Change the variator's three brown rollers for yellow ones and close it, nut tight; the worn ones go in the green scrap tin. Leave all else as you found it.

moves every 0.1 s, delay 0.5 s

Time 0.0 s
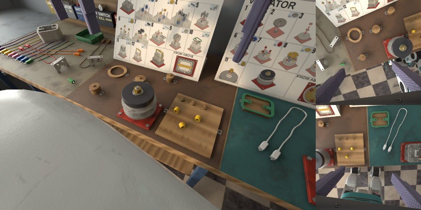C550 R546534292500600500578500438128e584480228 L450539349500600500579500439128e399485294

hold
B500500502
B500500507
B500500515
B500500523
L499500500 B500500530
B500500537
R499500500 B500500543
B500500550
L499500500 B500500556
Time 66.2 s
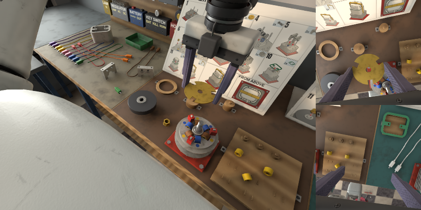C550 R585569259500600500578500438128e615502190 L530577326500600499577500436084e456504336

L500514500
L500508500
L500505500
hold
hold
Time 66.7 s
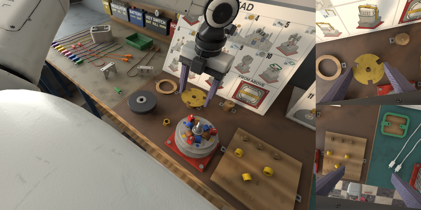C550 R585569259500600500578500438128e615502190 L531595335500600500577500436084e458513339

hold
L500500500500500500516
hold
hold
hold
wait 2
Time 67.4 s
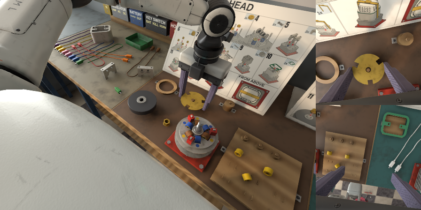C550 R585569259500600500578500438128e615502190 L531598335500600500577500436084e458514339

L500499500
L500497500
L500493500
L500490500
L499485499500502500460
L499480497500506500460
L498472493500510500460
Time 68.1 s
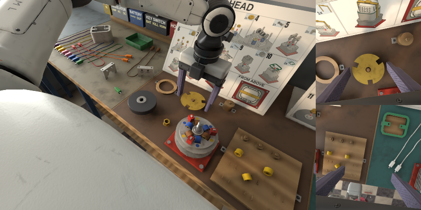C550 R585569259500600500578500438128e615502190 L531597335500600500577500436100e458514339

L497463488500514500500e495483494
L494459479500516500460e494478492
L490460468500517501460e494480492
L487469459500517501461e494485494
L486482454499517501500e496489495
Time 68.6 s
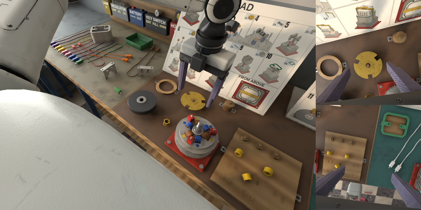C550 R585569259500600500578500438128e615502190 L531588333501600500572500430091e456510338

L488494458499515500500
L490504468500512500500
L494510480499508501500
L498515491
L500515498
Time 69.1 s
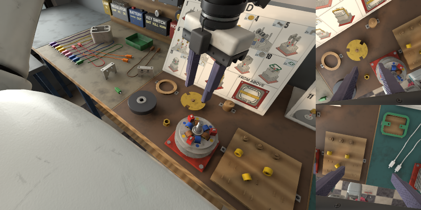C550 R585569259500600500578500438128e615503190 L525570315500600500546500411034e452501334

L500510500
L500505500
hold
hold
hold
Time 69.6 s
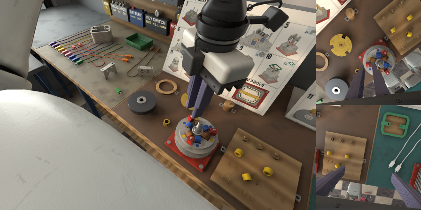C550 R585569259500600500578500438128e615502190 L522575306500600500535500406021e454502335

L500503500
L500506500
L500509500
L500511500
L501509500
L501505500
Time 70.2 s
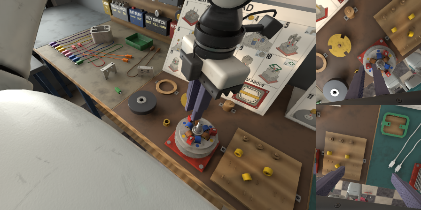C550 R585569259500600500578500438128e615503190 L523577306500600500535500406021e454503335

L500502501
hold
L500500500
L500500500500500500489
hold
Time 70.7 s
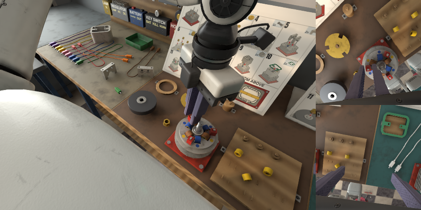C550 R585569259500600500578500438128e615502190 L523581306500600500535500406021e455505336

L500500500
hold
hold
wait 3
L500497500e499495498
L500492500
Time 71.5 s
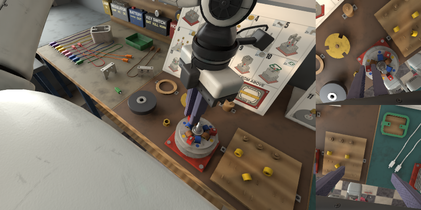C550 R585569259500600500578500438128e615502190 L523581306500600500535500406013e454505336

L500485500
L499481502500499500500
L497486512501498500500
L493494525500496500500
L489503540500494500500
L486509549500492500500
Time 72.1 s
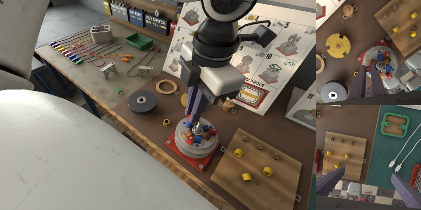C550 R585569259500600500578500438128e615502190 L523578306500600500535500406013e454503335

L486514553501491500500e476514504
L486518553501491500500e480513503
L486521551501491500500e484514503
L487524549501491500500e488515503
L489527544501492500500e492515503
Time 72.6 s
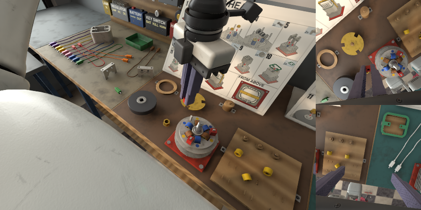C550 R585569259500600500578500438128e615503190 L518576322500600499543499410013e444507337

L490528538501492500500e495513503
L493524527501493500500
L496519516501495500500
L498516507
L500512502
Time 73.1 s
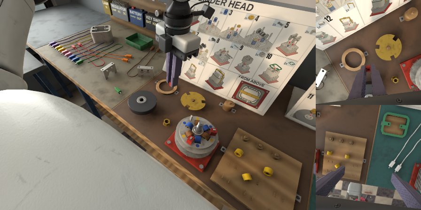C550 R585569259500600500578500438128e615502190 L511588349500600499557499418013e437514339

L500508500
L500505500
hold
hold
hold
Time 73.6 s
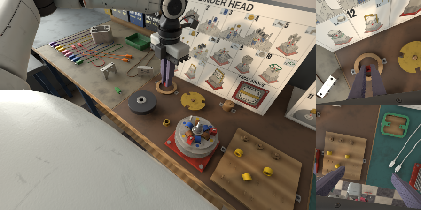C550 R585569259500600500578500438128e615502190 L509598357500600500563500423013e436519340

L500500500500500500510
L500500500500500500508
hold
hold
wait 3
L500498500
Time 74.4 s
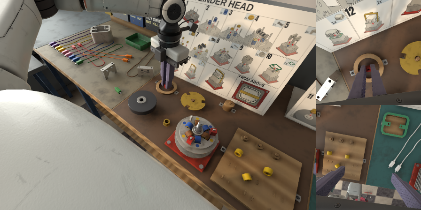C550 R585569259500600500578500438128e615502190 L509600357500600500563500423020e436520340

L500495500
L500492500
L501488497500499500497
L504484492500497500500
L508479482500495500500
L512474469499493500500
L517471459499491500500e511480496
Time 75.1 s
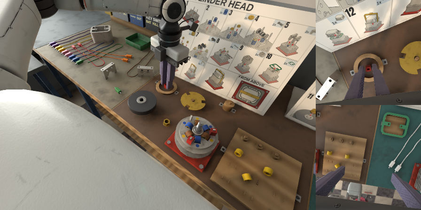C550 R585569259500600500578500438128e615502190 L509598357500600500563500423021e436519340

L520472451500491500500e517477495
L522475446500491500500e522478494
L522479444499491500500e527479493
L522483446499492500500
L521488450499492500500
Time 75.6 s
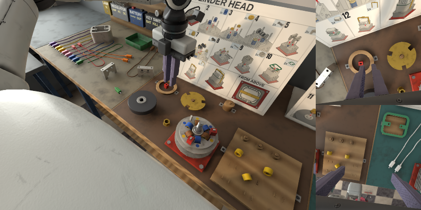C550 R585569259500600500578500438128e615502190 L513587347501600500570500429018e439513338

L516495460499492500500
L511501472499494500500
L507504484499496499500
L503506493
L501505499
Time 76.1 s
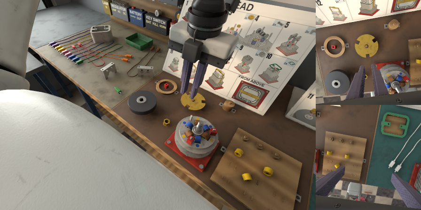C550 R585569259500600500578500438128e615502190 L525575318500600501581501441018e453501335

L500503501
hold
hold
hold
L500503500
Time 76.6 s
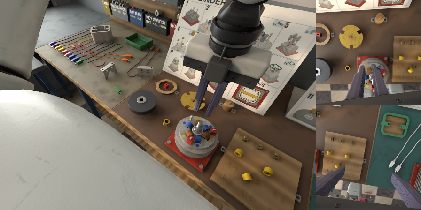C550 R585569259500600500578500438128e615502190 L529576307500600500585500448018e459500333

L500506500
L500510500e501500500
L500512500
L500511500
L500509500
L499506500
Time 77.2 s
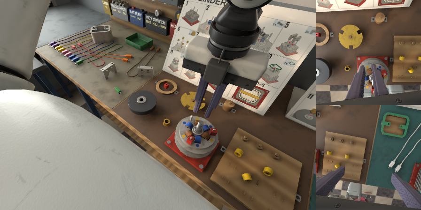C550 R585569259500600500578500438128e615502190 L529577308501600500585500448018e459501334

L499503499
L499501499
L499500498
L499500498
hold
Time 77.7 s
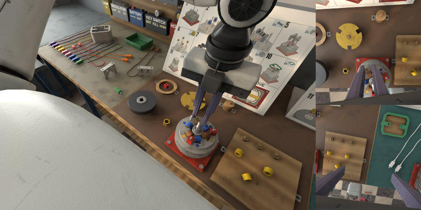C550 R585569259500600500578500438128e615502190 L529583307501600500585500448018e460502334

hold
L500500500500500500493
hold
hold
hold
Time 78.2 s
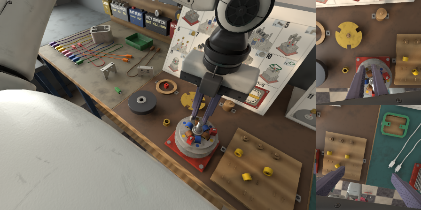C550 R585569259500600500578500438128e615502190 L528583307501600500585500448018e460502334

hold
hold
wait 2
L499499500
L499499499
L500497499
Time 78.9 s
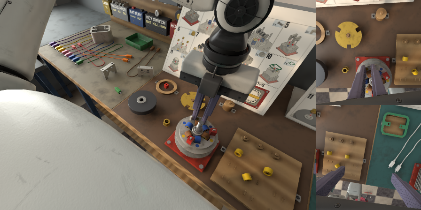C550 R585569259500600500578500438128e615502190 L528583307501600500585499448014e459502334

R499500500500501500460 L500495499
R497501503500509500460 L500491500
R494501507500520500460 L500486500
R487502513500532500460e493487516 L500481500
R480503519500540500460e489481524 L499479502
R474503526500544500460e485479532 L493484516502500500500
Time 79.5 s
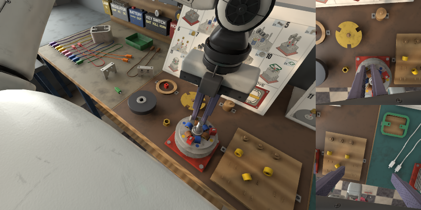C550 R585569259500600500578500437128e615502190 L528582306501600500585500448014e459501334

R471504530500545500460e481479537 L488490531503500500500
R469504532501545500460e477480538 L482494548505500500500
R468504532501545500460e474482537 L478496559507500499500
R468505531501545500472e471484537 L475498564508500499500
R469508531501544500500e470487535 L475500565509500499500
